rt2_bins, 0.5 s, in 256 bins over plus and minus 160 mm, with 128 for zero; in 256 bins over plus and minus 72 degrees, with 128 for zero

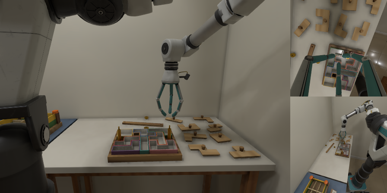R 237 -496 144, 2 0 -100, -84 55 -1, 30, tips 0 -21 199, 18 11 200, -18 11 200. Base. Camera -336 -196 382, 93 -29 -24, -30 -95 -1

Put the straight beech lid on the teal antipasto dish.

0 207 74 105 128 128 106 211 128 128 128 128 128 128 128 128 128 128 128 128
